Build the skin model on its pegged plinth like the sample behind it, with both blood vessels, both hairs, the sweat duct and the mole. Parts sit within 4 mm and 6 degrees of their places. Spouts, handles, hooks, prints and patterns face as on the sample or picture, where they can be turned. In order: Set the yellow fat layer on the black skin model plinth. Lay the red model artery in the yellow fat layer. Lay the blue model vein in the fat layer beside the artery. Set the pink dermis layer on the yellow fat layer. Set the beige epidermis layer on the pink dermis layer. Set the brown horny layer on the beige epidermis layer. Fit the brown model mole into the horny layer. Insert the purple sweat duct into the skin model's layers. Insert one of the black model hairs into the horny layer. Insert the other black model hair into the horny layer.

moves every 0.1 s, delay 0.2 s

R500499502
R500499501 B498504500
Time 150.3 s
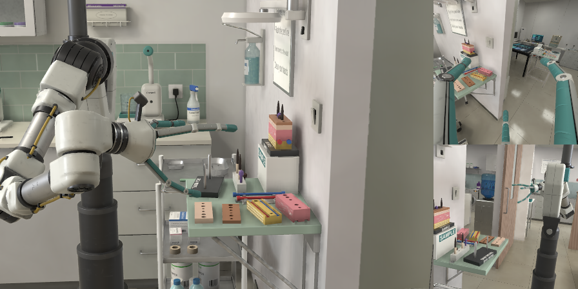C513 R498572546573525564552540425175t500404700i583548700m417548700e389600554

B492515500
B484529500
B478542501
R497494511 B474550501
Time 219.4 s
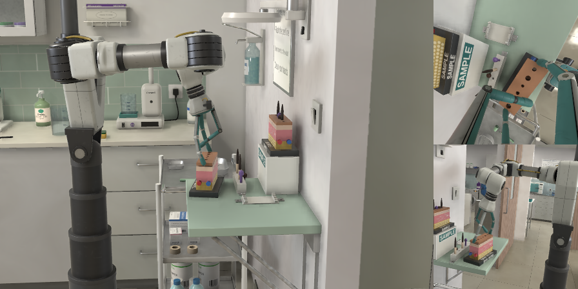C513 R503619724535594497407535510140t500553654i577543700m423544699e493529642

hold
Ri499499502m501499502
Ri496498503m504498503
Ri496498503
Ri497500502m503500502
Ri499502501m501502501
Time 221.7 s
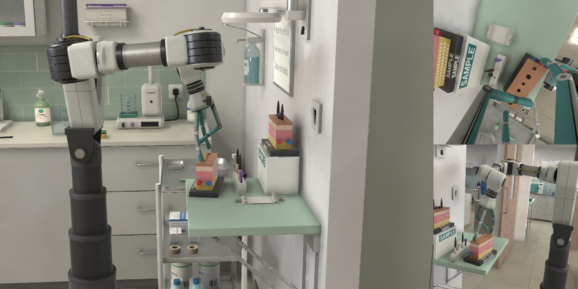C513 R503615724535594497407535510151t500553654i583548700m416548699e493527641

hold
R502495502497493501500t500441541i495498500m505497500
R506491504494484503500t500427545i490495500m510494500
R511487506490470505500i490494500m510494500
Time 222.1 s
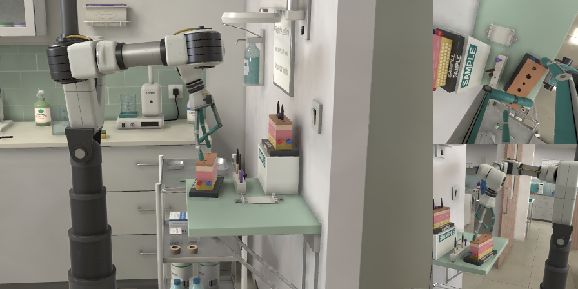C513 R503614724535594497407535510150t500552656i583548700m417548699e493526641

R514486508487458507500i491494500m510494500
R516487509485449507500i491494500m510494500
R516489509484445508500i491495500m510494500
R516491509485443508500i490495500m510494500
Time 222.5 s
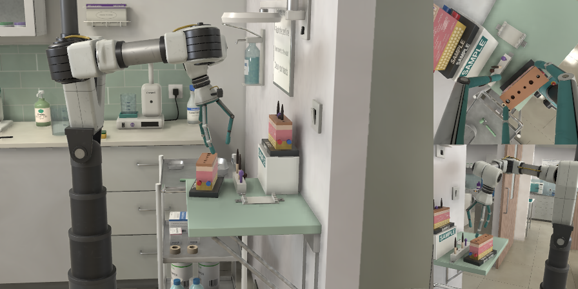C513 R506611725531595497407529476108t500481699i570540700m430540700e493524641

R515493509485443508500i490495500m510494500
R515495509487442508500i490495500m510494500
R514497508488442507500i490494500m510494500
R514499508489442507500i490494500m511494500
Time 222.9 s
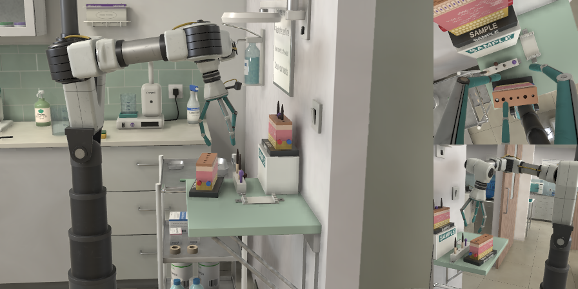C513 R511608728524597497438513423088t500481699i557533700m443532700e493522643

R514501508490442507500i490494500m511494500e501503505
R514502508491441507500i490494500m511494500e502506508
R514504508492441507500i490494500m510494500
R513507507493441507500i490494500m510494500
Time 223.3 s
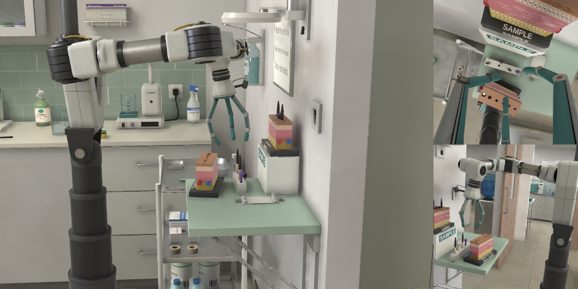C513 R515609730517599498496499400068t500481699i545526700m457525700e493523644

R512509507494441507500i490494500m510494500
R511511506495441507500i489494500m511494500
R510513506496441506500i489494500m511494500
R510515506497440506500i489494500m511494500
